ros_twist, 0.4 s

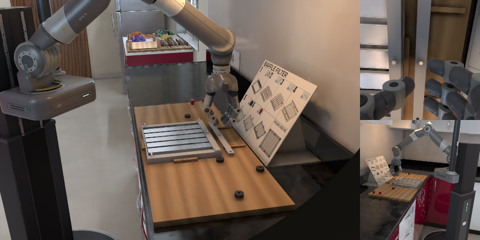R 592 327 102, 0 0 -100, 77 64 0, 13, tips 0 -19 176, 30 18 178, 0 17 178, -30 17 179. Base. Camera 1110 -828 586, -48 80 -36, 86 50 -3

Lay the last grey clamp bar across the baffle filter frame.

twist: {linear: {x: 0.012, y: 0.008, z: -0.020}, angular: {x: 0.00, y: 0.00, z: 0.00}}
gripper: {position: 0.014}
thumb: {thumb_x: 0.000, thumb_y: 0.000, thumb_z: 0.000}
index: {index_x: 0.000, index_y: 0.000, index_z: 0.000}
middle: {middle_x: 0.000, middle_y: 0.000, middle_z: 0.000}
ring: {ring_x: 0.000, ring_y: 0.000, ring_z: 0.000}
cmd_vel: {linear: {x: 0.000, y: 0.000}, angular: {z: 0.000}}
